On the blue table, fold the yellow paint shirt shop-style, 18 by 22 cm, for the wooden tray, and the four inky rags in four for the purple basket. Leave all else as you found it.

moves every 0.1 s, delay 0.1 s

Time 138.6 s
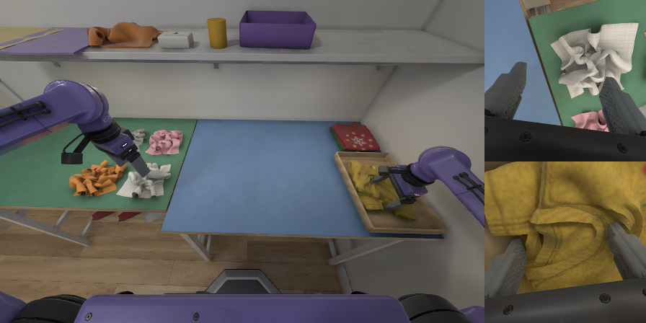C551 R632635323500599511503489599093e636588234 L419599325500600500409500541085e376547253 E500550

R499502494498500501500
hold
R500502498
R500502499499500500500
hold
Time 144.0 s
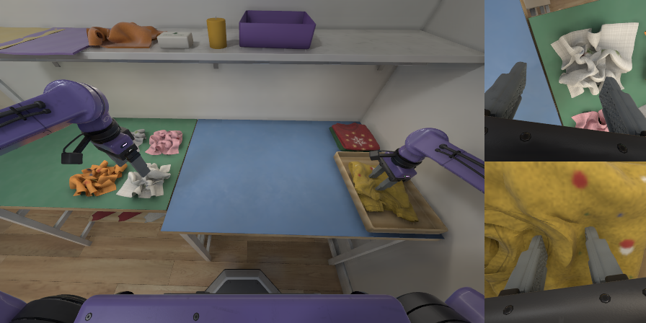C551 R632634335500600501503499600080e635568251 L419599325500600500409500541085e376547253 E500550

R499500490
R499500489
R499500490500501500500
R499500493
R500500496
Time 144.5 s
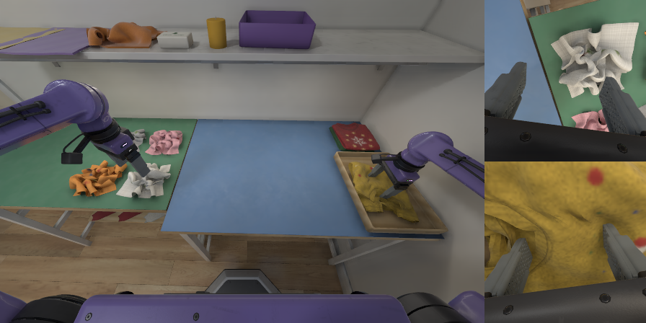C551 R632634331500600502503498600082e636571247 L419599325500600500409500541085e376547253 E500550

hold
hold
hold
R500490499
R500478499
R499463500500498500500
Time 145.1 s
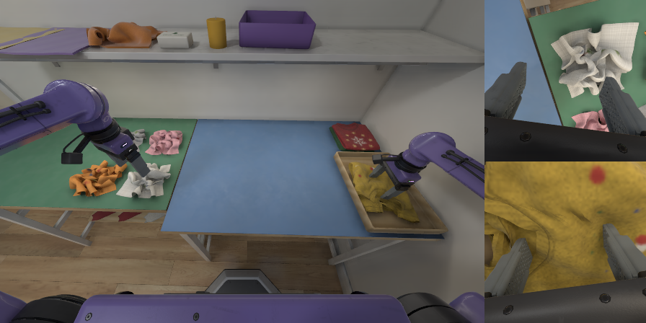C551 R632630331500600502503498600082e636572246 L419599325500600500409500541085e376547253 E500550

R496452499500495500500
R487449498499489500500
R477450496498484500500
R466456493498480500500
R459462492498478500500
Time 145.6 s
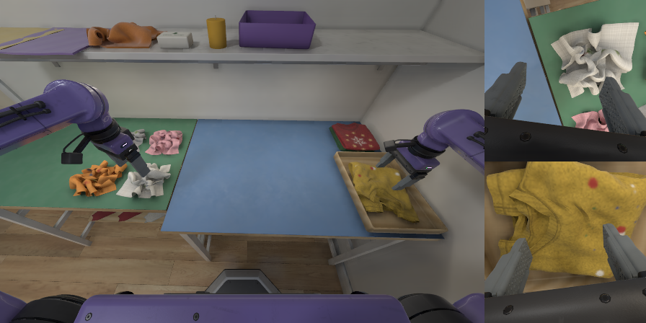C551 R626613330500600501489499599082e636569246 L419599325500600500409500541085e376547253 E500550

R457471492498477500500
R457478493499476500500
R458483494499476501500
R459486494499476501500
R459488494499477501500
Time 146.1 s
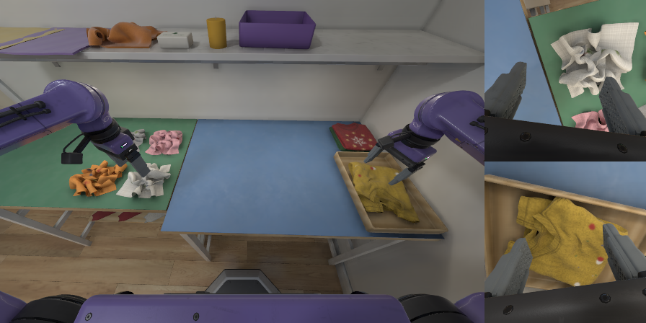C551 R607603327500600500454500589082e635564249 L419599325500600500409500541085e376547253 E500550

R459489494500477500500
R459491494500477500500
R459492495500477500500
R458494495500477501500
R459496495500477501500
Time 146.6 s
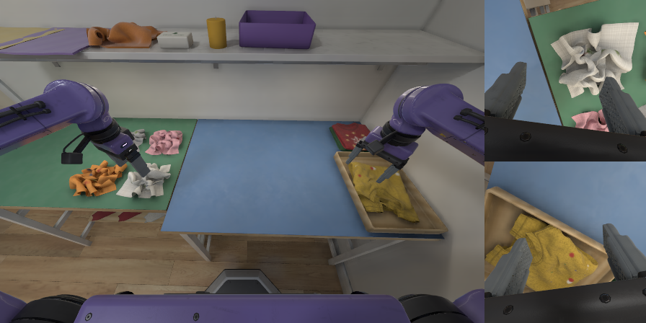C551 R593599325501600500431501572082e633557253 L419599325500600500409500541085e376547253 E500550

R465497496500481501500
R473498497500485500500
R484499498500491500500
R492500499
hold
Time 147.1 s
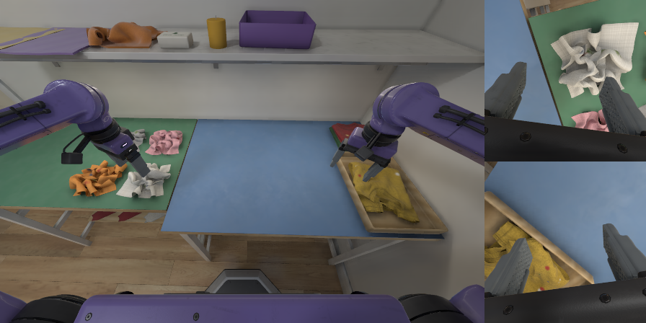C551 R582599323500600500418500557082e631553256 L419599325500600500409500541085e376547253 E500550

hold
hold
B505500500
B517500500
B530500500
B536500500
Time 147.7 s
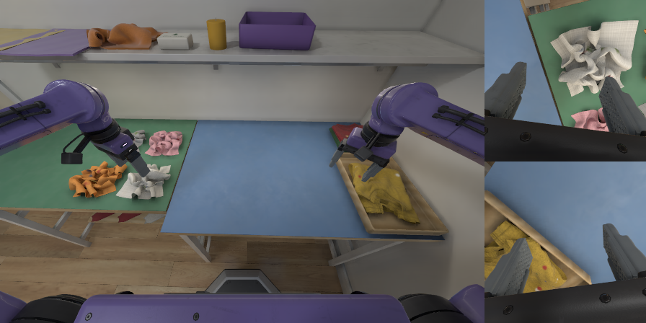C550 R582598324500600500418500557082e631553257 L419598325500600500409500541085e376547254 E500550

B531500500
B517500500
hold
hold
hold
